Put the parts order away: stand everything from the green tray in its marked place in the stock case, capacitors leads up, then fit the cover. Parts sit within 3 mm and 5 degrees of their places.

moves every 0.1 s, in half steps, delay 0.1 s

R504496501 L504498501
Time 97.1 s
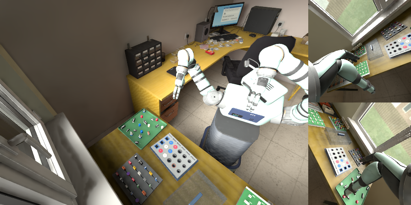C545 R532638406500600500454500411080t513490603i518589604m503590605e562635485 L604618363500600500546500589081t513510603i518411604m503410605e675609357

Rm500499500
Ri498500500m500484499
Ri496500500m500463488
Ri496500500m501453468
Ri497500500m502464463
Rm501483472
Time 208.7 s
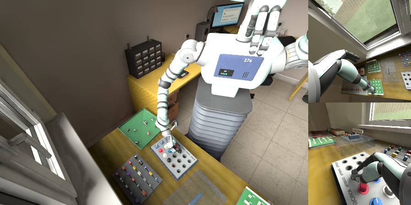C545 R531712354566572477469497405005t513525605i513550606m506537555e514656455 L557537332500600500530500595081t513510603i518411604m503410605e633523360

Rt500499500i500501500
Rt500498500i500501500
R503496500t500497500i500502500
R502492501t500497500i500503500
R500474503t500494499i499509499m500500502
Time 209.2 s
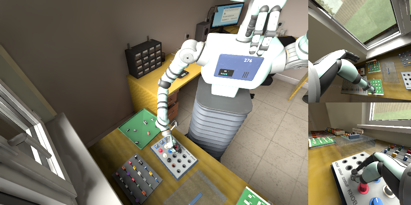C545 R531712354566572477469497405008t513523605i513552606m506537555e514656455 L557537332500600500530500595081t513510603i518411604m503410605e633523360

R495460512501502498500t500492499i500510499m500501503
R477464539500504497500t500495499m500500503
R458476564498506496500t500498500i500504500m500501503
R451488579500508494500m500499504e497468568
R447494584500510494500
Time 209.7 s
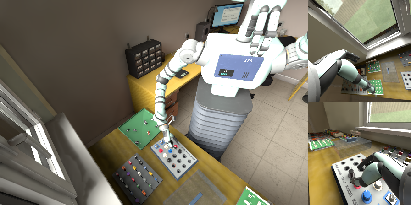C545 R527705360566571475467498406021t513516604i513562605m506537558e510651464 L557537332500600501530500595081t513510603i518411604m503410605e633522360

R446498585497510495500
R446500585497510495500
R446500585500510494500
R446500585500510494500
R445504582497510495500
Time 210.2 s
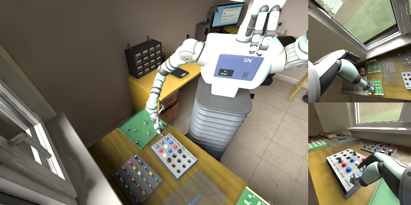C545 R509705385567567468457499410020t513516605i513562606m506536562e515644480 L557536332500600500530500595081t513510603i518411604m503410605e633523360

R445508582497510495500
R447510584500510494500
R448512582500510494500
R447514581498510496500
R447512581498510496500
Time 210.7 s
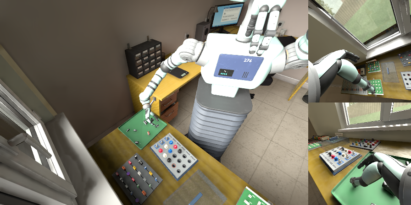C545 R494707408567562460449500414020t513516605i513562606m506536562e520641487 L557536332500600500530500595081t513510603i518411604m503410605e633523360

R449510575498508496500e496508489
R457512566500506497500e500518479
R477518546501504498500e502522476
R495520525501502498500
R503512508
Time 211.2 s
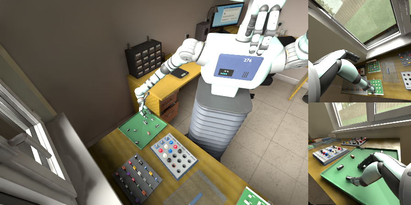C545 R482711426566559454443500418020t513516605i513562606m506536562e520644483 L557536332500600500530500595081t513510603i518411604m503410605e633522360

R503502500
R501498498500500500500
hold
hold
hold
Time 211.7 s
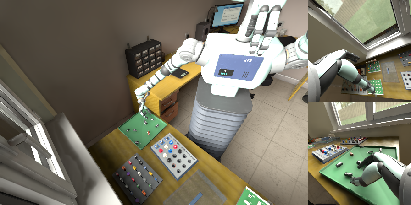C545 R481714428566559453442500418020t513516605i513562606m506536562e520645482 L557536332500600500530500595081t513510603i518411604m503410605e633522360

hold
hold
R501498498
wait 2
R508502494t500503500i500496500
R516508487500502500500t500506500i500494500
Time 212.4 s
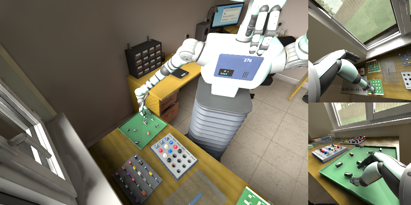C545 R481714428566559453442500418020t513516605i513562606m506536562e520645482 L557536332500600500530500595081t513510603i518411604m503410605e633522360

R520512486i500494500
R519512487t500505500i500494500
R516510490t500504500i500494500
R512506492t500504500i501494500
R507502495t500504500i501494500
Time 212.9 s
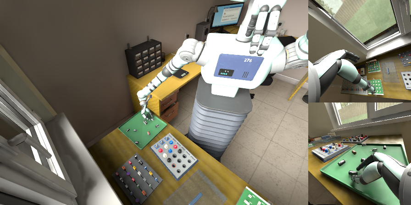C545 R486718425566559453442500419009t513523605i513553606m506536562e523648481 L557536332500600500530500595081t513510603i518411604m503410605e633522360

Rt500505500i501494500
Rt499505500i500494500
Rt500501499i500496499
Rt500505498i501494497m500500499
Rt500506498i501494497m500500497
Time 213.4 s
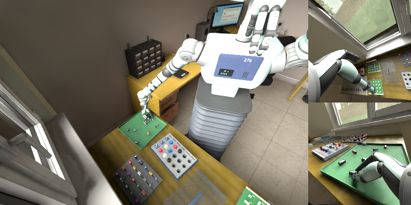C545 R486718424566559453442500419003t513526605i513548606m506536562e523648480 L557536332500600500530500595081t513510603i518411604m503410605e633522360

Rt500508498i501494498
Rm500500497
Rm500500497
hold
R501494498
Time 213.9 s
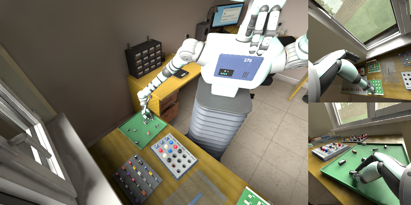C545 R486718424566559453442500419002t513527604i513548606m506537558e523648480 L557536332500600500530500595081t513510603i518411604m503410605e633522360

R504476493502498504500
R509456484506494508500
R521454457510486516500
R533462428513480522500
R536472418513478525500
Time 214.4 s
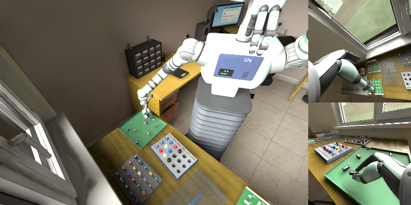C545 R489711418563567462448500415002t512527604i513548606m506537557e525644486 L557536332500600500530500595081t513510603i518411604m503410605e633522360

R533476418513478527500
R532478419512478529500
R534480424511478528500
R533482428509478526500
R533482431508478528500
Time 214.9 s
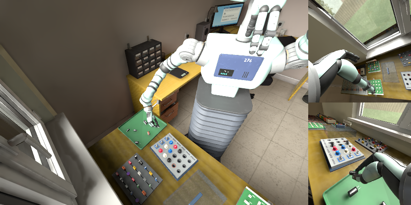C545 R498706396549585483467500406002t512527604i513548606m506537557e518642485 L557536332500600500530500595081t513510603i518411604m503410605e633522360

R533482431508478531500t502506499m500501499e477516462
R532482432507478529500e484524457
R532482435505478531500e488526453
R532482435504478532500e492528448
R532484435502478531500e496530444
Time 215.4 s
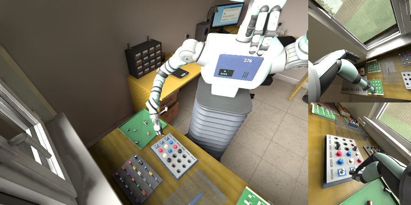C545 R505702378525597497488500401003t513527605i513547606m506537556e512647474 L557536332500600500530500595081t513510603i518411604m503410605e633523360

R532488435501478530500e500530442
R532490435499478528500e502528439
R533492436498478530500
R533492436497478531500
R535492435495478530500
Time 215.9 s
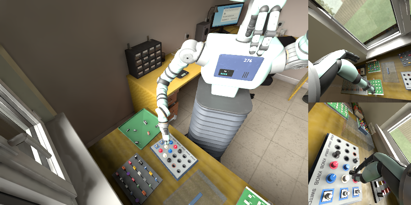C545 R513700359496600499509500400003t513527605i513547606m506538556e512655457 L557537332500600500530500595081t513510603i518411604m503410605e633523360

R535492435495478530500
R535492435494478529500
R536492433491476529500
R537492432491476529500
R537492429489478528500
